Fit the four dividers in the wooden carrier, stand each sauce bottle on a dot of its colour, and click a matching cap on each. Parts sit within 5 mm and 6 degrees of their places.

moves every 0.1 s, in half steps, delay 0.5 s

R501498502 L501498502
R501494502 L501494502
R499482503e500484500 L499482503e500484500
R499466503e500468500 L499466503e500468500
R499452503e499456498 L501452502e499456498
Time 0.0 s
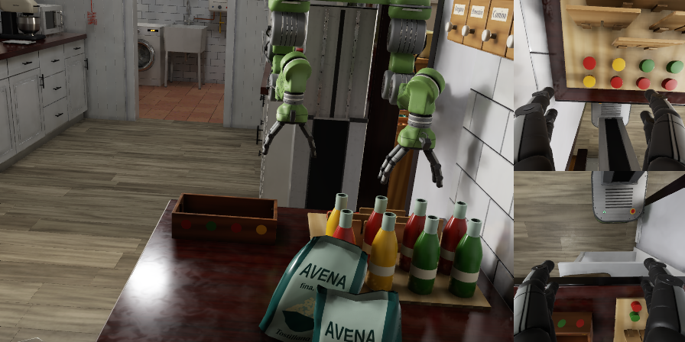C519 R527616630500600500600500498126t518426647i518574647m482574647r482426647e522581702 L606616580500600500400500502126t518574647i518426647m482426647r482574647e616569655

R501446502e500454500 L501446502e501450497
R501450502e500454500 L499448503e499452498
R501452502e500456500 L499452503e500454500
R499454503e500456500 L501456502e500454500
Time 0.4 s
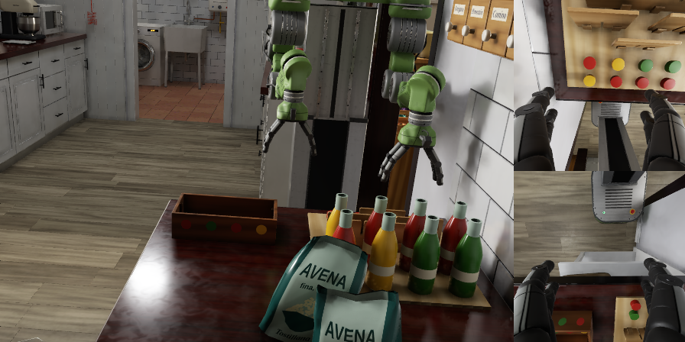C519 R527615630500600500600500498126t518426647i518574647m482574647r482426647e522580702 L606615579500600500400500502126t518574647i518426647m482426647r482574647e616568655

R501454502e500456500 L501454502e500454500
R501462502e500460500 L499460503e500458500
R501474502e500472500 L499474503e500470500
hold
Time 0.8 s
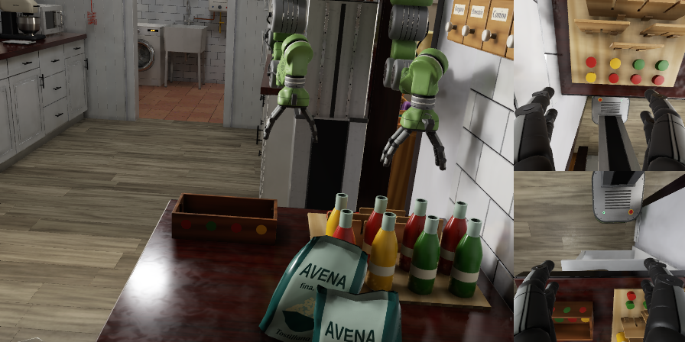C519 R527604630500600500600500498126t518426647i518574647m482574647r482426647e522570702 L606604579500600500400500502126t518574647i518426647m482426647r482574647e616558654

hold
L501498502
hold
R499498503
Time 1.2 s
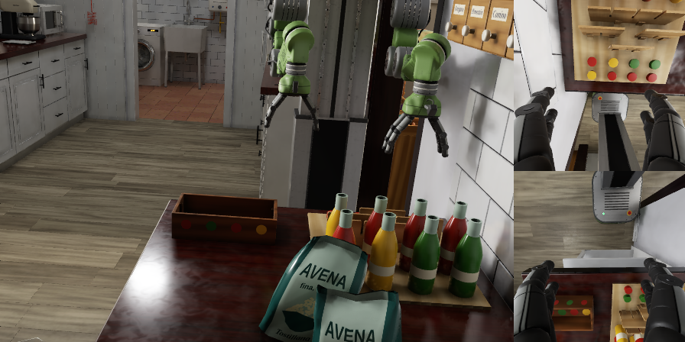C519 R527594630500600500600500498126t518426647i518574647m482574647r482426647e522560702 L606594580500600500400500502126t518574647i518426647m482426647r482574647e616548655

R499498498 L500498504500498500500t500495500i500505500m500505500r500495500
R498498485500504500500 L500498512500494500500t500490500i500510500m500510500r500490500
R498500466500506500500 L498498520500488500500t500488500i500512500m500512500r500488500
R497502443500510500500e501502471 L495500529500482500500t500490500i500511500m500511500r500489500e499518522
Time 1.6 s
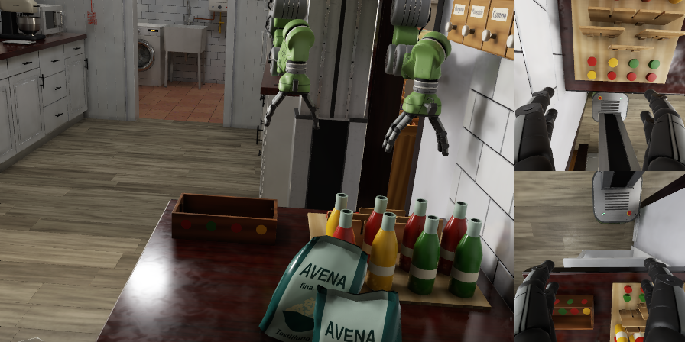C519 R527594630500600500600500498126t518426647i518574647m482574647r482426647e522559702 L606594579500600500400500502126t518574647i518426647m482426647r482574647e616547655

R492504423498514501500 L493500538500474500500t500493500i500511500m500511500r500489500e499526529
R487504404500518500500e501498452 L491500546500468500500t500495500i500511500m500511500r500489500e501530535
R477506399500520500500 L491502553500464500500t500495500i500511500m500511500r500489500e500528538
R464508402500522500500e498490440 L492500555502462499500t500494500i500511500m500511500r500489500e501522539
R450514420497524499500e495490458 L492502552502464499500t500493500i500511500m500511500r500489500e502520537
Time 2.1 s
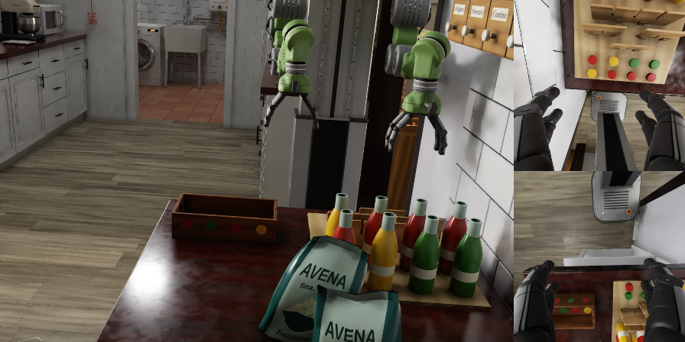C519 R527594626500600500600500495126t518426647i518574647m482574647r482426647e523559698 L606594581500600500400500498112t518564647i518436647m482436647r482564647e616547656

R435518453497522499500e491490475 L493498545500470500500t500492500i500511500m500511500r500489500e500516531
R422522485498520501500 L493500538500476500500t500491500i500512500m500512500r500488500
R412526518498518501500 L495500527503484501500t500491500i500512500m500512500r500488500
R407530540498518501500 L497500518503484501500t500491500i500512500m500512500r500488500
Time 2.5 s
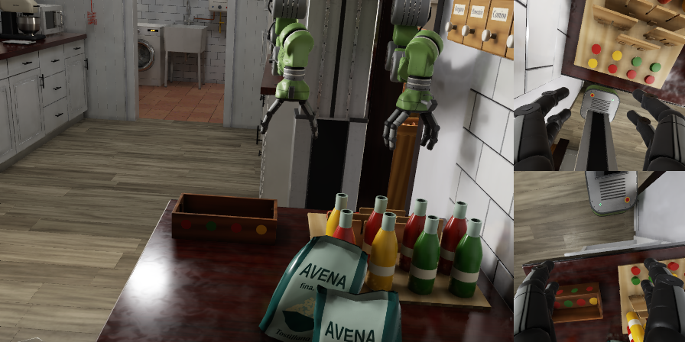C519 R524596607500600501599500483126t518426647i518574647m482574647r482426647e523556680 L605594590500600499403499476090t518556647i518449647m482449647r482551647e617553664

R407530551498520501500 L499500510502476499500t500490500i500506500m500506500r500494500
R415528556498518501500 L500500504500456500500t500488500i500506500m500506500r500494500
R430526554501516502500 L502498499500428500500t500488500
R446522546501512502500 L503498501500406500500t500493498i500512497m500512497r500488497e499506494
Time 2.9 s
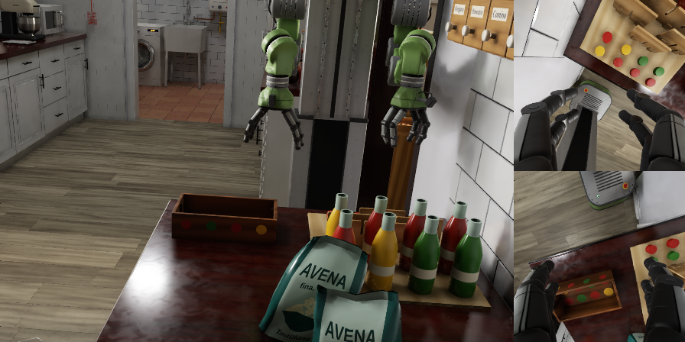C519 R511600596501600501595500468126t518426647i518574647m482574647r482426647e520553671 L603594599500600499411499454067t518546647i518463647m482463647r482537647e617557672

R465514534501508502500 L501500502500398500500t500498500i500501500m500501500r500499500
R481506522501506502500 L501500502500396500500t500498500i500499500m500499500r500501500
R492500510 L501498502500396500500
Re496546493 L501498502500404500500t500498500
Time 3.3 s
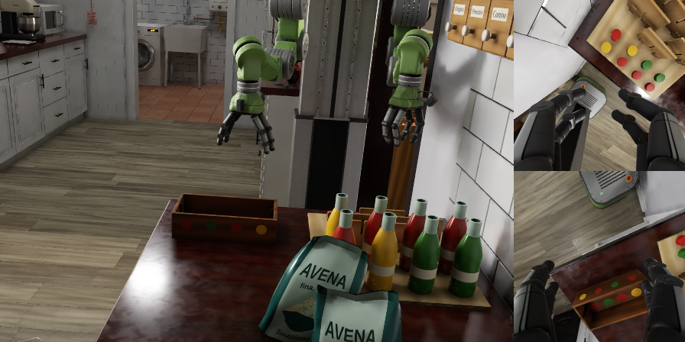C519 R494605604501600500590499457126t518426647i518574647m482574647r482426647e516558678 L603595602500600500419500442046t518535647i518472647m482472647r482528647e617558673

Re496546493 L501500502498426501500
Re496548493 L501500502500452500500
Re496548493 L501498502500478500500
Re496548493 L499498503500494500500
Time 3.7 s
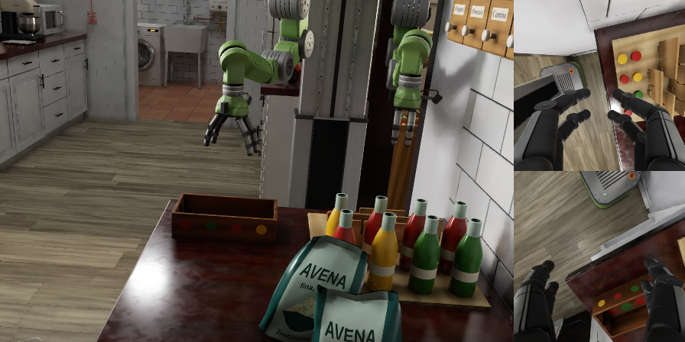C519 R483610613501600500586500449126t518426647i518574647m482574647r482426647e515560682 L603595601500600500483500401032t518526647i518478646m482478646r482522646e617560672

Re496548493
hold
hold
hold
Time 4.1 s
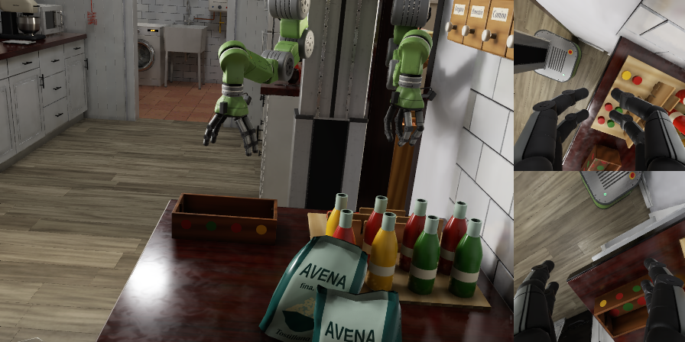C519 R482610613500600500586500449126t518426647i518574647m482574647r482426647e515560682 L603595601500600500538500407031t518524647i518476646m482476646r482524646e617560672

Re497546495 L503498505
R502498503
Re497548495
hold
Re496548493
hold
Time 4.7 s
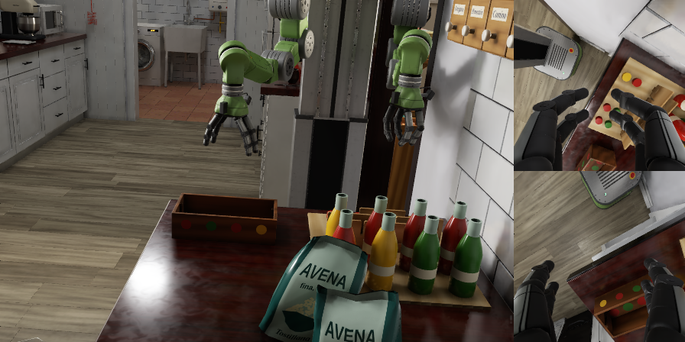C519 R482610613500600500586500449126t518426647i518574647m482574647r482426647e515560682 L603595601500600500540500408031t518524647i518476646m482476646r482524646e617560672

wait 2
B504499494
B512496481
B522493465
B532489452
B539486440
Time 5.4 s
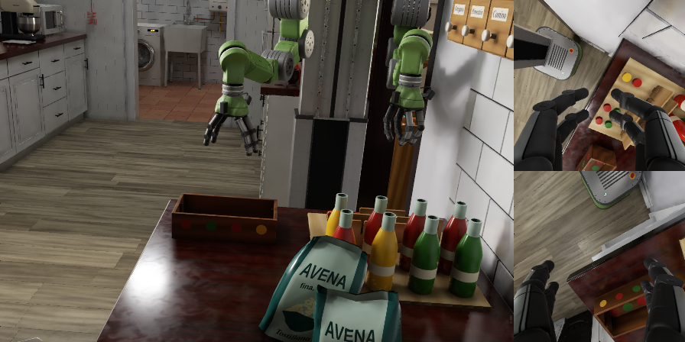C519 R483609613500600500586500449126t518426647i518574647m482574647r482426647e515560682 L603594602500600500540500408031t518524647i518476646m482476646r482524646e617560672

B544484432
B547484428
B547483428
B544484431
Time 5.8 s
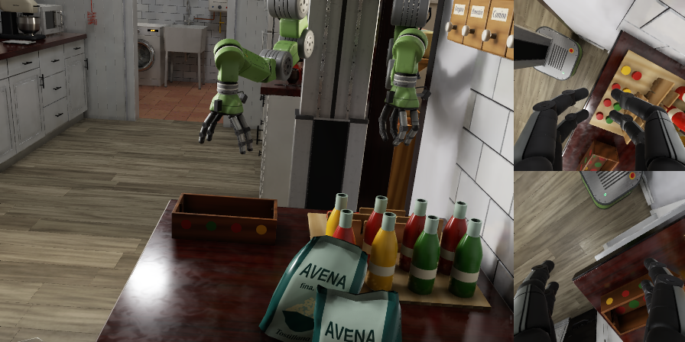C519 R477609615500600500583500444126t518426647i518574647m482574647r482426647e512560680 L596594597500600499535499406031t518524647i518476646m482476646r482524646e613560665

R501496509 B539486438
R503496508498500501500 B533488448
B524491461
B515495476
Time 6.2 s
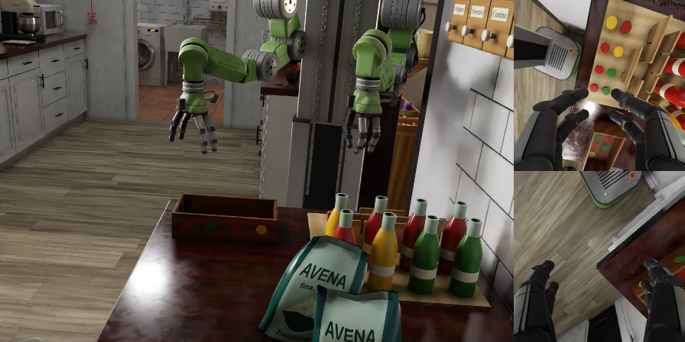C519 R451610616500600500571500430126t518426647i518574647m482574647r482426647e499560675 L565595575500600500517500401031t518524647i518476646m482476646r482524646e595560641

hold
hold
hold
R504498502
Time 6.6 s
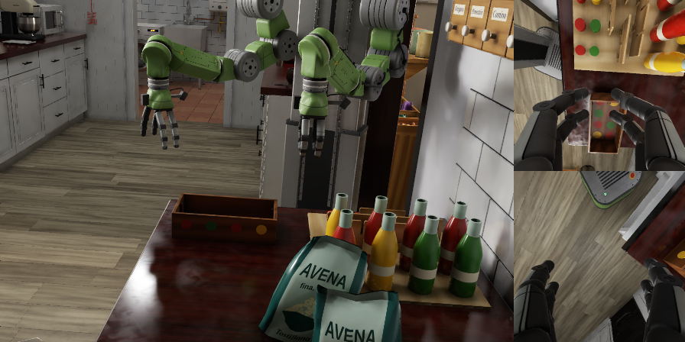C519 R427610623500600500557500418126t518426647i518574647m482574647r482426647e486560673 L531595563500600500498500400031t518524647i518476646m482476646r482524646e574560622

hold
hold
hold
hold
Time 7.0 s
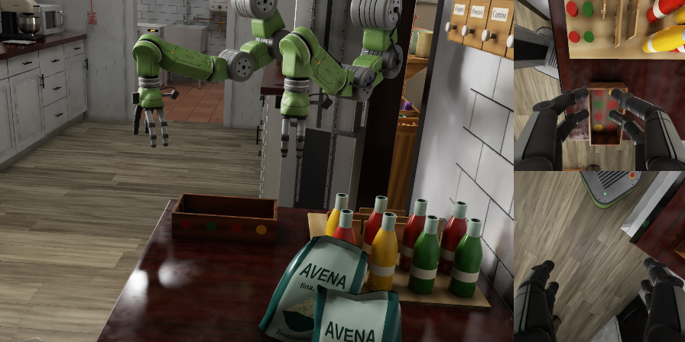C519 R422610626500600500553500415126t518426647i518574647m482574647r482426647e483560673 L524594561500600500494500400031t518524647i518476646m482476646r482524646e569560618

hold
hold
L517502497
L531506490
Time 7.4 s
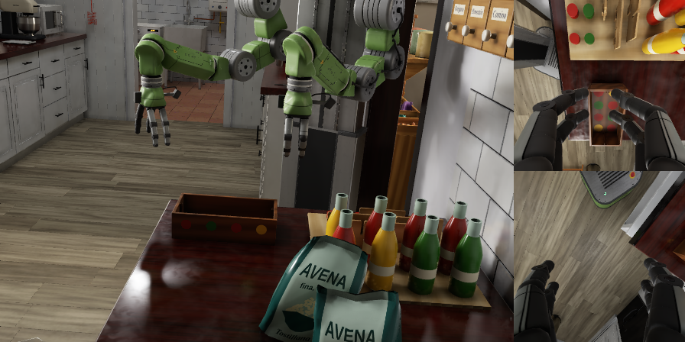C519 R423609627500600500553500415126t518426647i518574647m482574647r482426647e483560673 L525594561500600500494500400031t518524647i518476646m482476646r482524646e569560618

L552512481
L570516473
L590520467
L603522464
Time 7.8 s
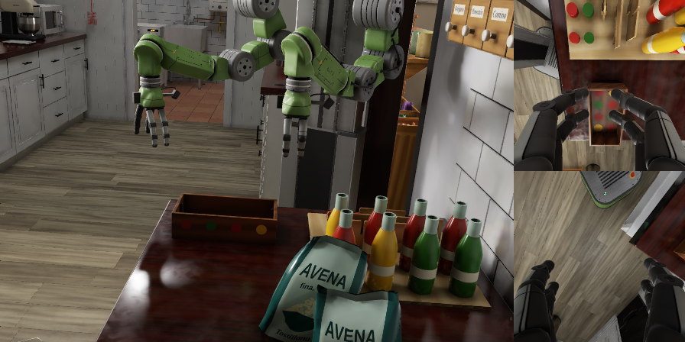C519 R422610626500600500553500415126t518426647i518574647m482574647r482426647e483560673 L524594561500600500494500400031t518524647i518476646m482476646r482524646e569560618

L607524464
L606524462499498498500e520504494
L602530460e520504490
L599538459e518508487
